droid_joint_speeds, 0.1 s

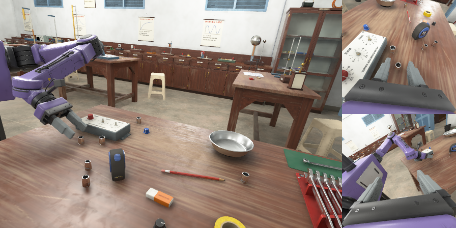R joints 121 83 76 117 146 84 -80, 376 -171 274, -18 95 -26, 96 12 -24, 94. L joints 116 49 54 124 10 99 82, 554 251 48, 72 39 -57, 47 -88 0, 46. Torso joints 653. Base. Camera 1145 47 340, -62 70 -36, 72 69 8

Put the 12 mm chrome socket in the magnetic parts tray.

[0.00, 0.00, 0.00, 0.00, 0.00, 0.00, 0.00, 0.00, -0.10, -0.01, -0.03, -0.10, -0.05, -0.11, 0.07, 0.51, 0.000, 0.000, 0.000, 0.00]
